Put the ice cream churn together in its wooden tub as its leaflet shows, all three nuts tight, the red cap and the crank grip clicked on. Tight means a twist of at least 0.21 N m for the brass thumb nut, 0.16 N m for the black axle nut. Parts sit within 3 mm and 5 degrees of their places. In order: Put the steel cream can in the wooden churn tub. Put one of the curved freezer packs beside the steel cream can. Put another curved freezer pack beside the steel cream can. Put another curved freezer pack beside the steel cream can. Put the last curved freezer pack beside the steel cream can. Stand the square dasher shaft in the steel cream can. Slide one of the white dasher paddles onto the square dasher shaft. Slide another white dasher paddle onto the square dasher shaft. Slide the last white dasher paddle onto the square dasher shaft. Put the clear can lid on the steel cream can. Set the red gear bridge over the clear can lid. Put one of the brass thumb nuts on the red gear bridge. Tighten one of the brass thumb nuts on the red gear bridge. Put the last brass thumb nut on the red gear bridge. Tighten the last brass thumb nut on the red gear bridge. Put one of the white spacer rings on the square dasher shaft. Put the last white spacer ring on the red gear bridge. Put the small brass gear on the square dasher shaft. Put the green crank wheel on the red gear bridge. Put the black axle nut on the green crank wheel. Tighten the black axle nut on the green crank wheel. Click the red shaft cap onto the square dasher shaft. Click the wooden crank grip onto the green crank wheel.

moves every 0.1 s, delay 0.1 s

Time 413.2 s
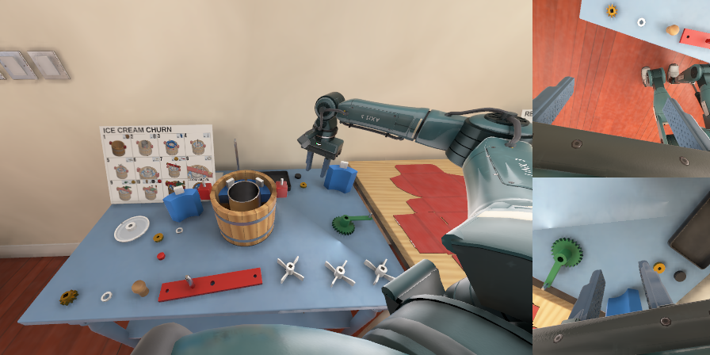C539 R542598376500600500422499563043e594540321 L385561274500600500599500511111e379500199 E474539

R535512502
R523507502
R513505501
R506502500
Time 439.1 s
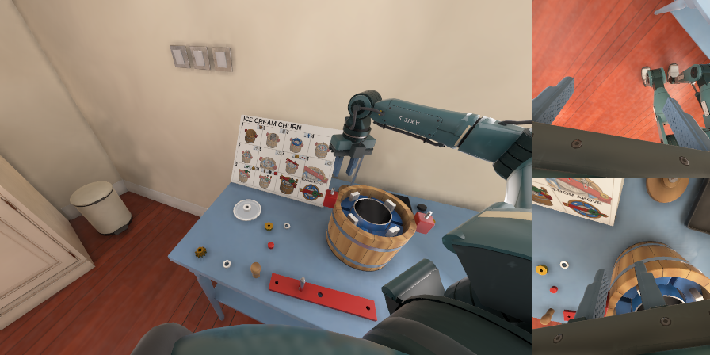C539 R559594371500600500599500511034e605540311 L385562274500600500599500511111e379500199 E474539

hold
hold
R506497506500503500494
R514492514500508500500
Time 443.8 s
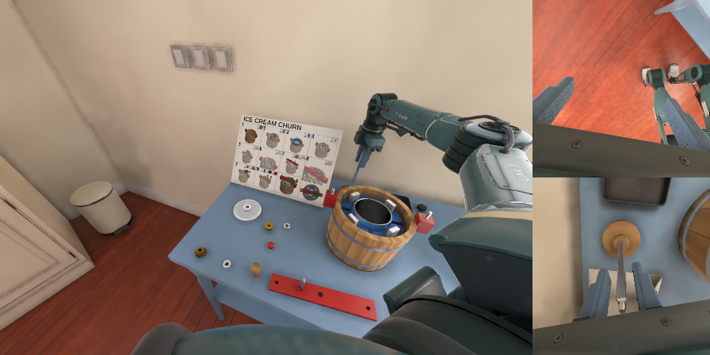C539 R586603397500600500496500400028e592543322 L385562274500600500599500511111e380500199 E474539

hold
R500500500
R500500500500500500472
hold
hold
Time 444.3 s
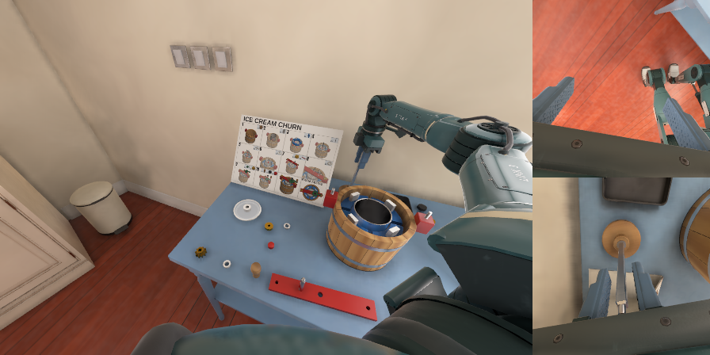C539 R585604397500600500496500400026e593543322 L385562274500600500599500511111e380500199 E474539

hold
hold
hold
hold
R500496500
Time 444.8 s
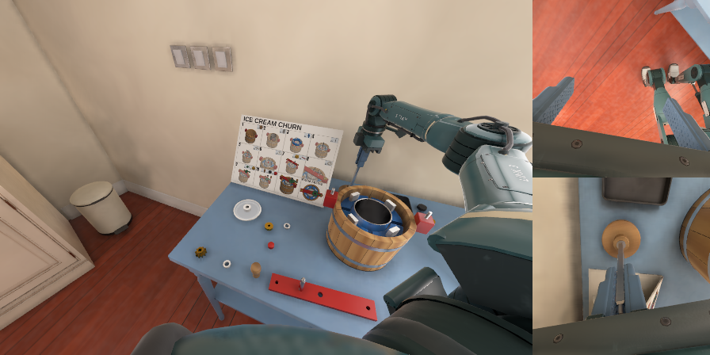C539 R585604397500600500496500400009e593543322 L385562274500600500599500511111e380500199 E474539

R500489500
R500477499
R499468496
R497468489
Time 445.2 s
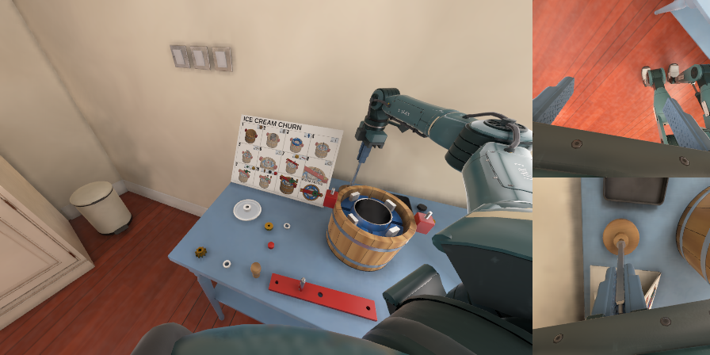C539 R585597396500600500496500400009e593542321 L385562274500600500599500511111e380500199 E474539

R496474483
R495484479
R494494478
R495501482
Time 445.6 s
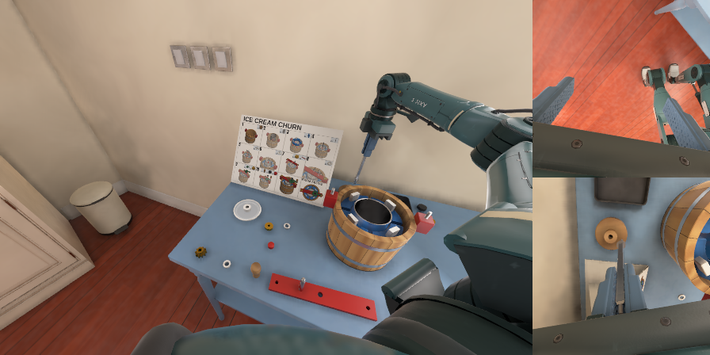C539 R583588389500600501496501400009e599539316 L385562274500600500599500511111e379500199 E474539

R496504487
R498503493
hold
hold
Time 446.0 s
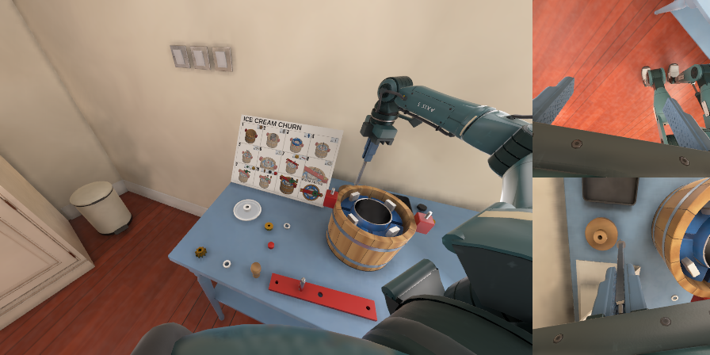C539 R582589384500600500496500400009e604539312 L385562274500600500599500511111e379500199 E474539

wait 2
B500500499
B498498491
B496496477
R501500500 B494494461
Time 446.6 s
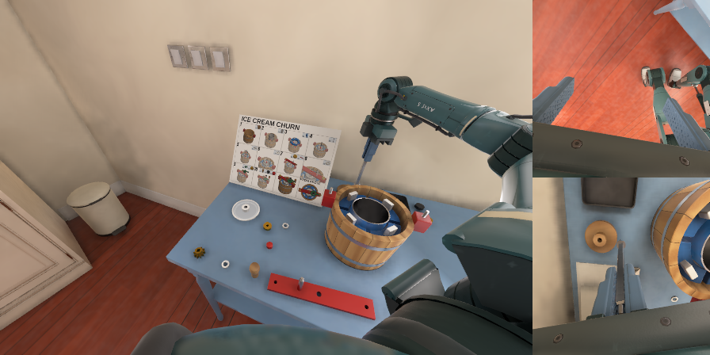C539 R582589384500600500496500400009e603539313 L385562274500600500599500511111e380500198 E474539

B492492447
B490490437
B489490431
B489490430
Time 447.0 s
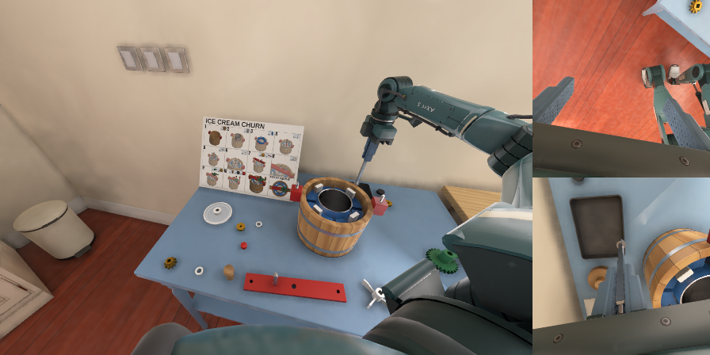C539 R582589384500600500496500400009e601539315 L385562274500600500599500511111e379500196 E474539

B490490434
B491491441
B493493452
B495495465
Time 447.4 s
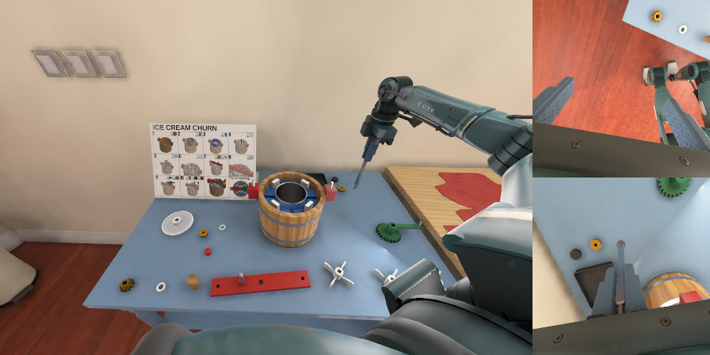C539 R582589384500600500496500400009e601539314 L385562274500600500599500511111e379500197 E474539

B497497482
B499498490
B500497485
B499494469
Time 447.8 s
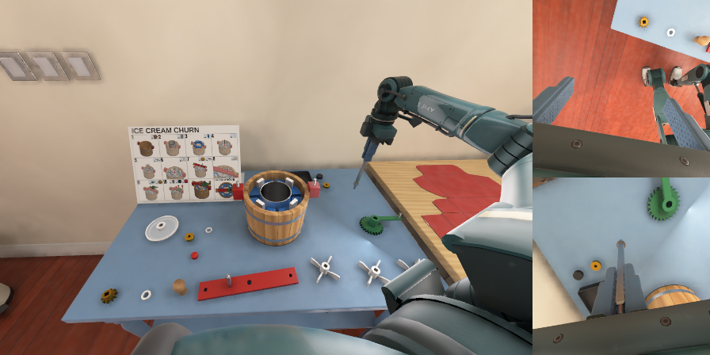C539 R582589384500600500496500400009e603539313 L385562274500600500599500511111e380500198 E474539

B498490453
B498487440
B498486432
B497486429
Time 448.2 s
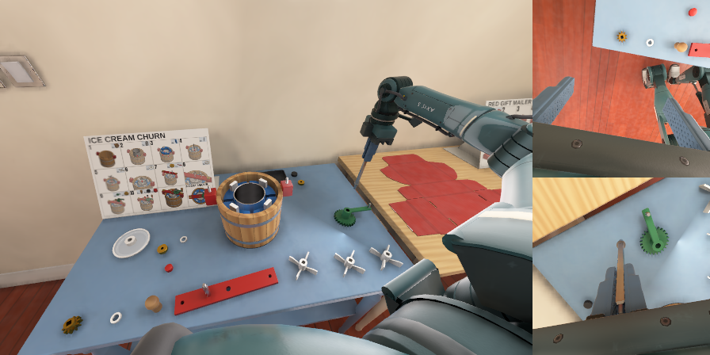C539 R582589384500600500496500400009e601539314 L385562274500600500599500511111e379500195 E474539

B497486431
B497487436
B498489445
B499491457
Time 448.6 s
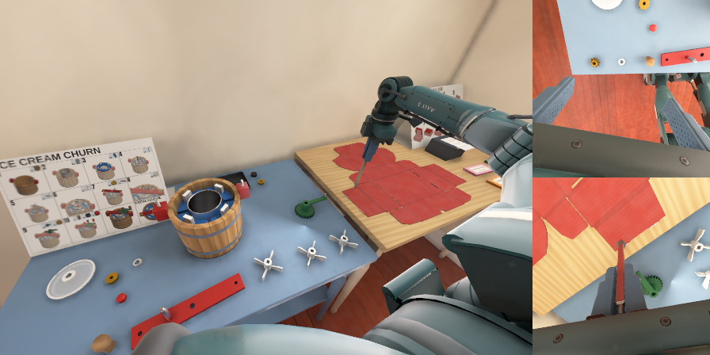C539 R582589384500600500496500400009e601539314 L385562274500600500599500511111e379500196 E474539

B499494472
hold
hold
hold
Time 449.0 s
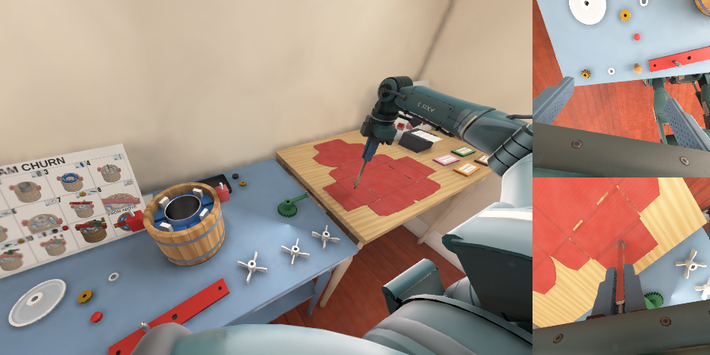C539 R582589384500600500496500400009e604539312 L385562274500600500599500511111e379500199 E474539

hold
hold
hold
hold
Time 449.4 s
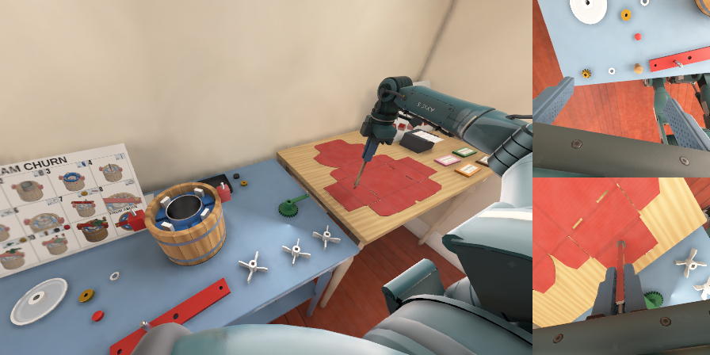C539 R582589384500600500496500400009e604539312 L385562274500600500599500511111e379500199 E474539

R489496497500499500500
R476492493500498500500
R459485488500496500500
R446481485500493500500
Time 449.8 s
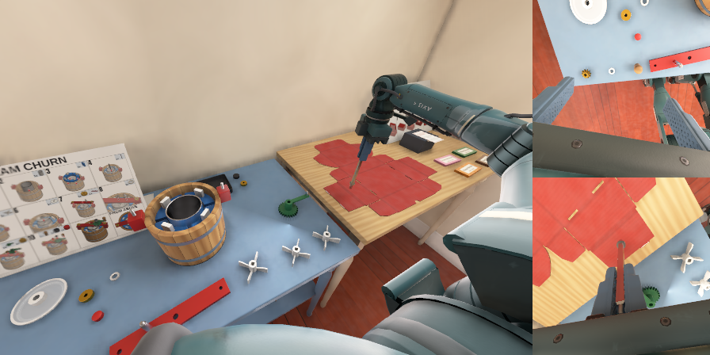C539 R575587382500600500498500400009e603539312 L385562274500600500599500511111e379500199 E474539

R438479483500490500500
R437479482499489500500
R437478482499487500500
R437478483500486500500e473489520
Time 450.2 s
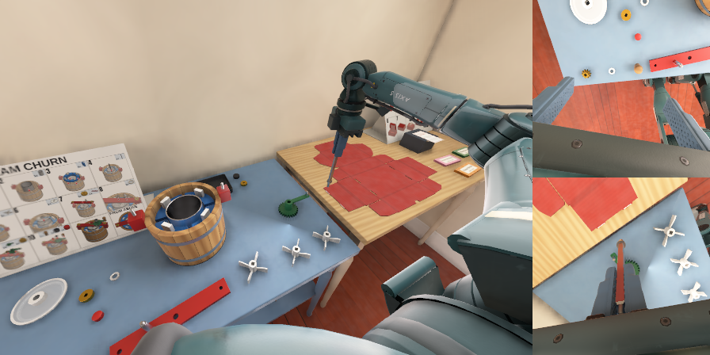C539 R549578375500600500512500401009e598537317 L385562274500600500599500511111e379500199 E474539

R437478483500485500500e471487519
R438478482500486500500e467487519
R437479483500487500500
R437479483500489500500
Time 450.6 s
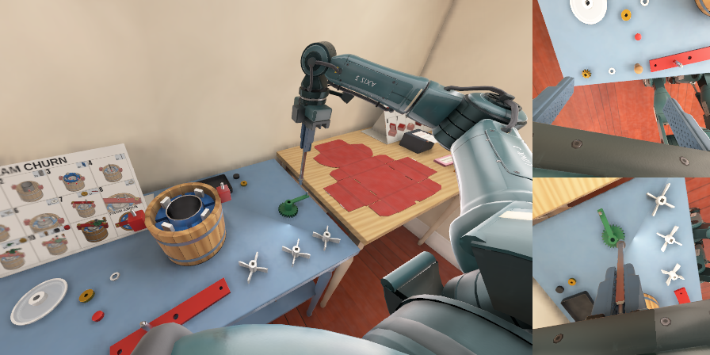C539 R522569368500600500533500406009e585532326 L385562274500600500599500511111e379500199 E474539

R437478483500492501500
R437478482500494501500e453477510
R437478483e450474506
R437479483e446479503
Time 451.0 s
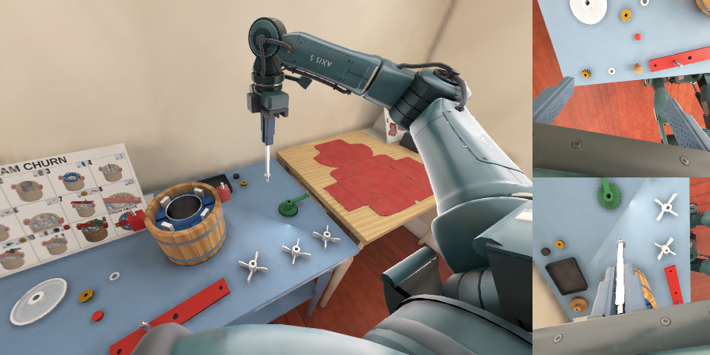C539 R495560360500600500543500410009e566526332 L385562274500600500599500511111e379500199 E474539

R438485483e445486500
R439492483
R440502484
R442515484
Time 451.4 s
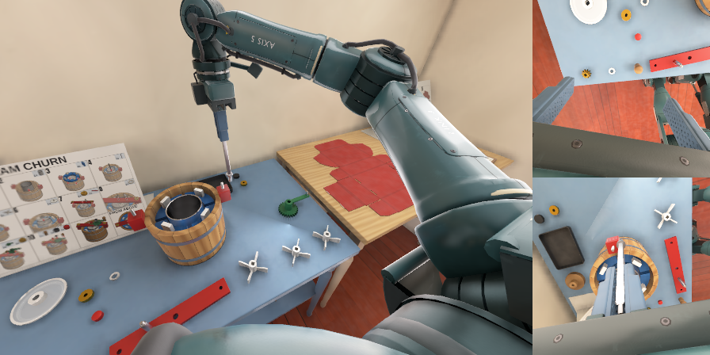C539 R469554353500600500543500410009e542518332 L385562274500600500599500511111e380500199 E474539

R446529486
R451539488
R460541490
R470537492
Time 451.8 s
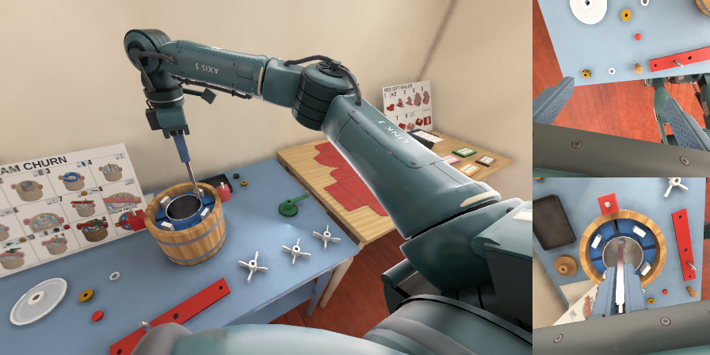C539 R446567346500600500544500410009e521522329 L385562274500600500599500511111e380500199 E474539

R481527495
R489517498
R495507500
R499502500
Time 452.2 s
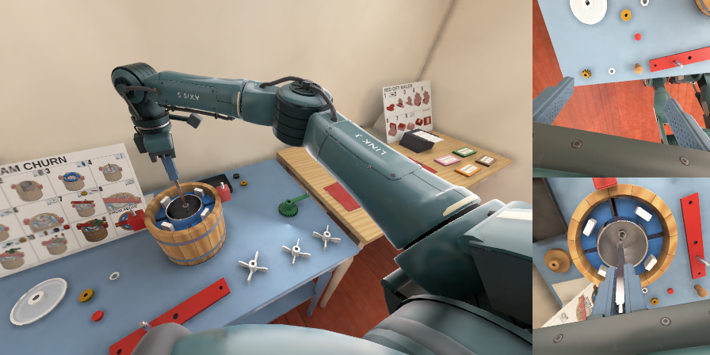C539 R439577344500600500544500410009e512528326 L385562274500600500599500511111e380500199 E474539

hold
hold
R500506500
R500513499500499500500
R500522499
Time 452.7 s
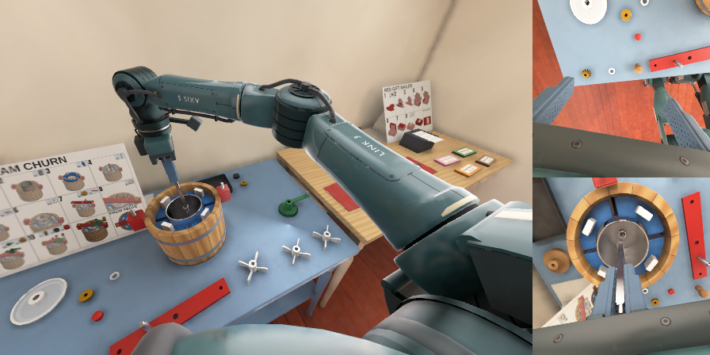C539 R439579344500600500544500410009e512529326 L385562274500600500599500511111e380500199 E474539

R500528499500499500500
R500531499
R500529499
R500523499500499500500
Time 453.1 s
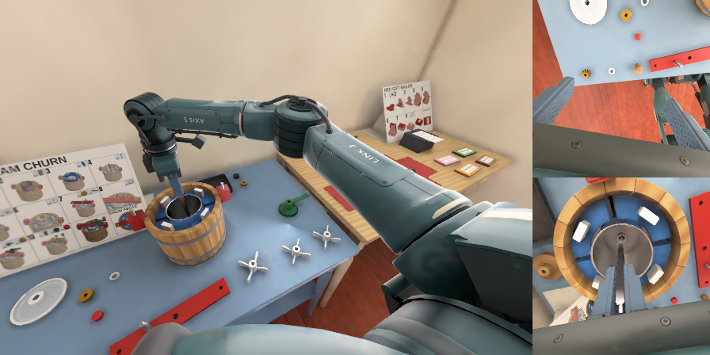C539 R438591344500600500545500411009e512535327 L385562274500600500599500511111e380500199 E474539

R500516499
R500511500
R500510500
R500511500
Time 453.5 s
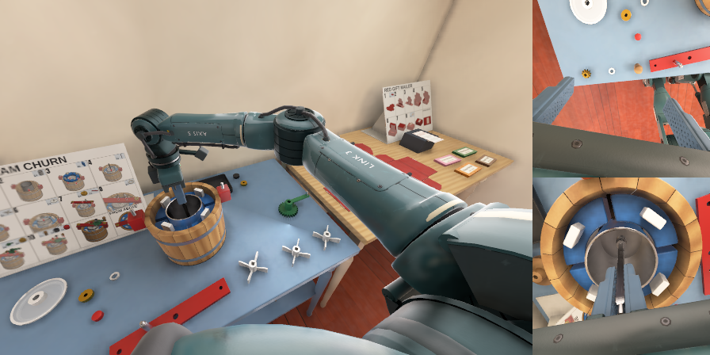C539 R438598343499600500546500411009e512539327 L385562274500600500599500511111e380500199 E474539

R501512501
R501510501
R501507500
hold
